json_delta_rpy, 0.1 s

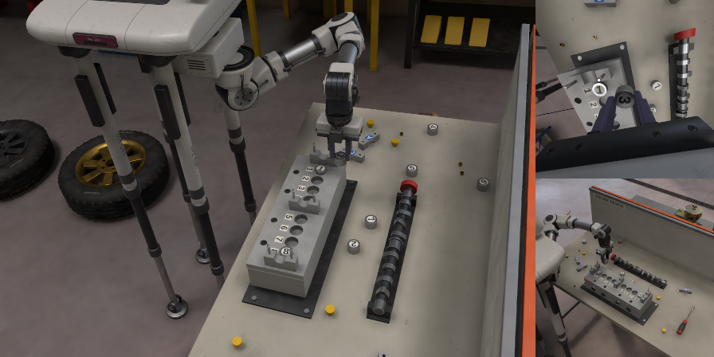R 583 -123 1013, 0 1 -100, 100 1 0, 33. Base. Camera 891 -1220 1997, -32 66 -68, 93 34 -11

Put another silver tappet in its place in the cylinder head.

{"arm": {"position": {"x": -14.5, "y": -18.4, "z": -4.5}, "grip": 0.20}}
